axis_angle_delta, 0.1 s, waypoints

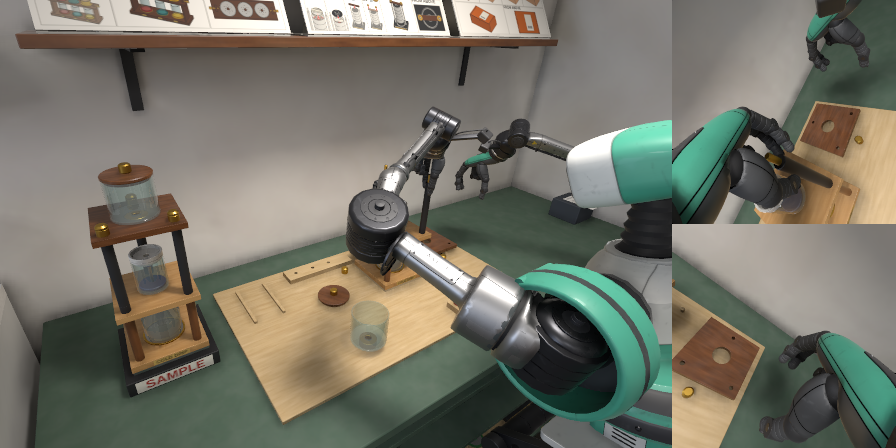R 601 -265 227, -1 -1 -100, 100 -4 -1, 69, tips 15 5 124, 24 89 125, 7 89 125, -10 40 66, -22 39 60. L 567 -45 294, 5 -3 -100, -78 62 -6, 27, tips 15 -26 125, 24 -68 126, 6 -68 126, -10 -40 62, -22 -39 56. Base. Camera -79 665 660, 74 -48 -46, -54 -84 2

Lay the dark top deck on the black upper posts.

right position: 3.9 2.3 -4.1; rotation: 0.01 -0.06 -1.00 2.9; gripper: 7.0; thumb: 0.0 -0.1 0.0; index: 0.0 0.0 0.0; middle: 0.0 0.0 0.0; ring: 0.0 0.0 0.0; little: 0.0 0.0 0.0
left position: -0.1 0.0 2.5; rotation: -0.82 -0.57 -0.05 0.8; gripper: 2.7; thumb: 0.0 0.0 0.0; index: 0.0 0.0 0.0; middle: 0.0 0.0 0.0; ring: 0.0 0.0 0.0; little: 0.1 0.1 0.2
base: 0.0 0.0 0.0
